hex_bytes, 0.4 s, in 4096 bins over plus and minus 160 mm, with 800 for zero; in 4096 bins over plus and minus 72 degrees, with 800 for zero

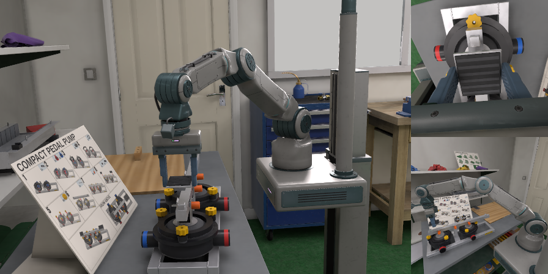R -76 329 981, 1 100 2, -100 1 5, 59. Base. Camera 1399, -1 22 98, 100 4 0

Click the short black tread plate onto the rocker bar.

84D7F48048008008008EF800800800
